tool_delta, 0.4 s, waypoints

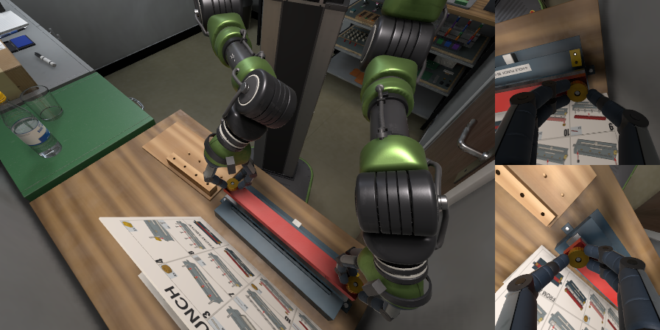R -28 476 289, 3 100 0, 98 -3 21, 21, tips 0 -20 145, 12 17 146, -12 19 146. L 206 476 74, -2 100 4, 50 4 -87, 22, tips 0 21 145, 12 -18 147, -12 -17 146. Base. Camera 604, 1 82 58, 100 -2 0

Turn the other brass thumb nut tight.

R500500499501499548485t500509497i500497499m500495498 L500501500498501551486t500492498i500507498m500504498 B500499500
